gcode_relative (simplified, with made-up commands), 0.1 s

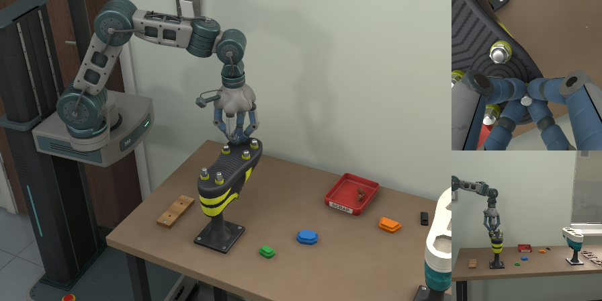R 541 -25 220, 1 0 -100, -13 99 0, 10, tips 0 -15 157, 15 0 157, 0 14 157, -14 0 157. Base. Camera 1162 -1353 1157, -37 74 -56, 91 41 -5

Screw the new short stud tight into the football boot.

G91 G1 X-0.3 Y-0.4 Z-0.1 A0.1 B0.2 C-12.6 S0.0
